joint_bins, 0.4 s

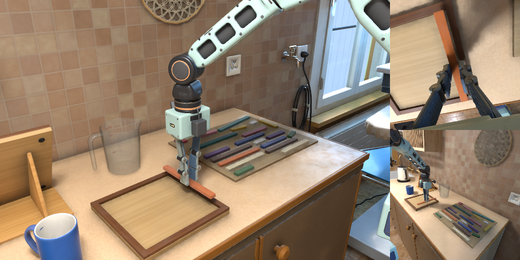R joints -32 40 -12 90 10 51 26, 531 218 70, 0 0 -100, -17 -99 0, 17. Torso joints 437. Base. Camera 38 783 513, 59 -71 -39, -77 -64 -1

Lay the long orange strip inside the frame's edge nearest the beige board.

129 133 130 127 128 124 126 23 128 128 128 128
